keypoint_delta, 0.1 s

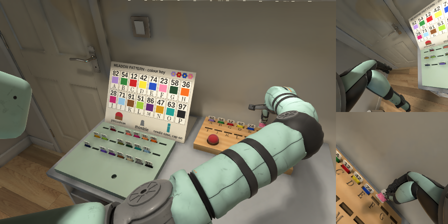R 362 544 658, 2 100 6, 36 -6 93, 0, tips 13 36 104, 20 45 105, 6 43 105. L -454 295 442, 0 100 0, 36 0 -93, 81, tips 13 10 103, 18 -89 104, 3 -90 105. Base. Camera 639, -3 59 81, 100 5 0

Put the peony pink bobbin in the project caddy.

R499511493503500510502498510t501516493i498492497m498490494 L500500500
